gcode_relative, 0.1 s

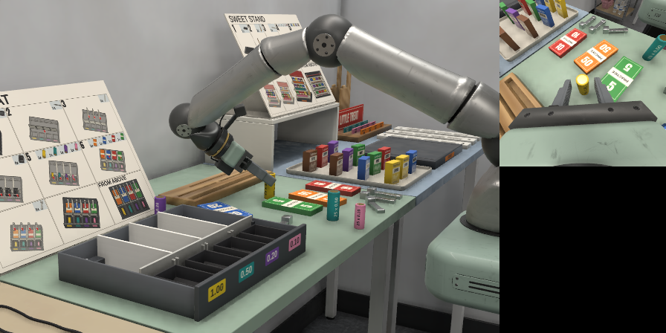R 562 -26 50, -57 -57 -59, -71 71 0, 44. Base. Camera -153 1290 415, 49 -84 -22, -86 -50 2

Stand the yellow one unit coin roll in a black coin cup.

G91 G1 X0.2 Y0.0 Z-4.0
